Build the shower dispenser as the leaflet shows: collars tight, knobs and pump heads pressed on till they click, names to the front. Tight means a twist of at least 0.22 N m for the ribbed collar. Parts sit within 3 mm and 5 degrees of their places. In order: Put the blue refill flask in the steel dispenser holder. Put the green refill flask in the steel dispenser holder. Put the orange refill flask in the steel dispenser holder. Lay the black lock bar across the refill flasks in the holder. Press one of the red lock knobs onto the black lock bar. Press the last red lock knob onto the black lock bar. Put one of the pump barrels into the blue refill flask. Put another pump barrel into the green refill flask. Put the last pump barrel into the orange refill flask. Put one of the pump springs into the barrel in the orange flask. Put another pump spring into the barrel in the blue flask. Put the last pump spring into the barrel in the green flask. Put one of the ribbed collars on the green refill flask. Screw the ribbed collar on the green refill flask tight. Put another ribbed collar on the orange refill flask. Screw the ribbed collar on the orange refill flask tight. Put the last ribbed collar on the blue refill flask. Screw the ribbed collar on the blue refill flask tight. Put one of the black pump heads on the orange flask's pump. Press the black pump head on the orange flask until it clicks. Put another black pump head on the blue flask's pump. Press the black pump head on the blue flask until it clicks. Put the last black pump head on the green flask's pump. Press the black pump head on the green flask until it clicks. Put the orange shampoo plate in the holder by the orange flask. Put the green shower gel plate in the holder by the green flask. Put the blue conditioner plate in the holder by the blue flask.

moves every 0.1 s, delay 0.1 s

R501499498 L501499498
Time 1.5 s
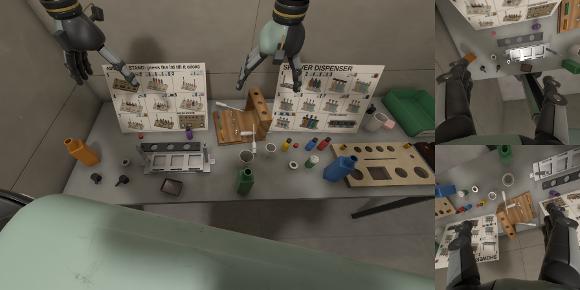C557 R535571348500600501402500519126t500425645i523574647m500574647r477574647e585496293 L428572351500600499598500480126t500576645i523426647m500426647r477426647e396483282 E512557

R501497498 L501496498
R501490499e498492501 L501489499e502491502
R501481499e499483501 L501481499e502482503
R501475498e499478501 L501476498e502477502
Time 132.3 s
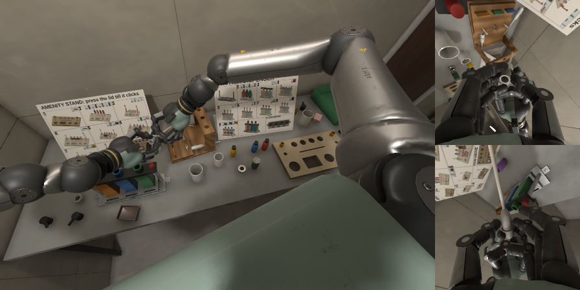C554 R450616345431570481567551446021t500479643i523528646m500517647r477478597e573547347 L447614336531554578453437562013t500513644i523492644m500482648r477495644e366543240 E474555

Rt500492501m500504500
Rm500504500
Rt500496501m500504499
Rt500498501m500504500 Lt500492497m500514495
Rm500505500
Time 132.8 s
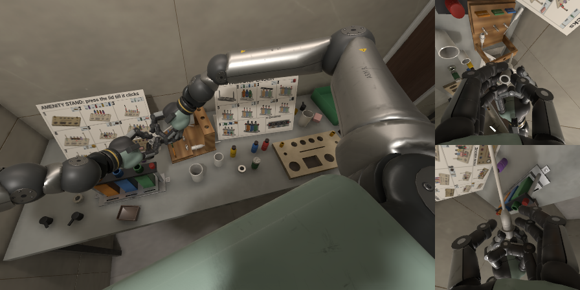C554 R450616345431570481567551446034t500471644i523528646m500523646r477478597e573547347 L447614336531554578453437562013t500513644i523492644m500482648r477495644e366543240 E474555

Rm500505500
hold
hold
R507492501
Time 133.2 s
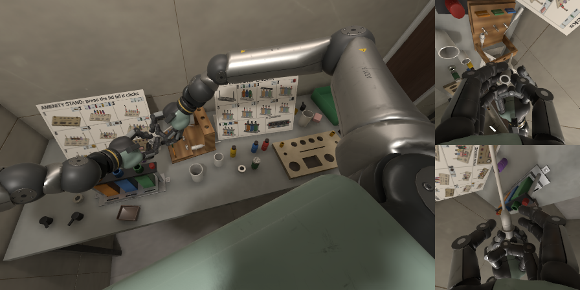C554 R450616345431570481567551446040t500470645i523528646m500527646r477478597e573547347 L447614336531554578453437562013t500513644i523492644m500482648r477495644e366543239 E474555

R515484503500500499500
R523477506501500496500e512482495
R527474508502500491500e510473496
R525476511504499483500e491465499
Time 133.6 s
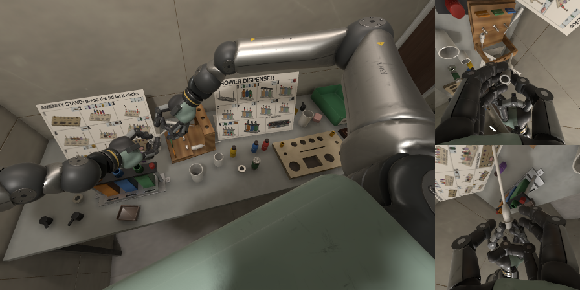C554 R459608348436575483570548446040t500470645i523528646m500528646r477479597e579539345 L447614336531554578453437562013t500513644i523492644m500482648r477495644e365543239 E474555

R521480513506499475500e469456501 Lt500493498
R519482514508500471500
R518482514508500470500 L497499499499501500500
R518483512508500472500 L492494496494501503500
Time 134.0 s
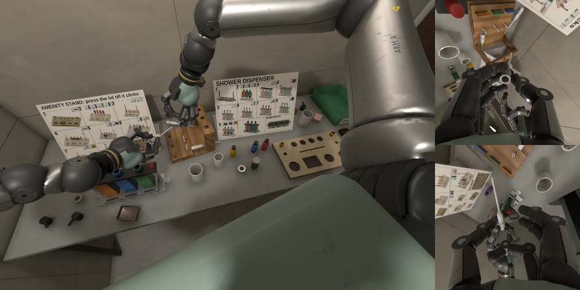C554 R469600354469595491584523450040t500470645i523528646m500528646r477479597e564521345 L446614336531554578454437563014t500513645i523492644m500482647r477495644e366542239 E474555

R517484510507500475500e449462488 L485488493488501506500m500514495
R514488508505500481500e458466485 L476482491481502509500
R510492505504500488500e468474486 L468479489475502511500t500494497
R506496503502500493500e479484490 L465477488471502513500t500494498r500499501
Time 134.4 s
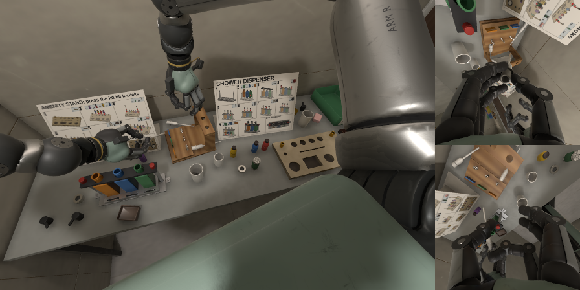C554 R475595358495600498587504451040t500470645i523528646m500528646r477479597e551509341 L438610333527572564461447576013t500514645i523492644m500482647r477495644e367531239 E474555

R504497502501500496500e486490493 L464476487469502513500i500499501m500513495
L463477488469502513500
L463478488470502512500
L466484488471503511500m500512496
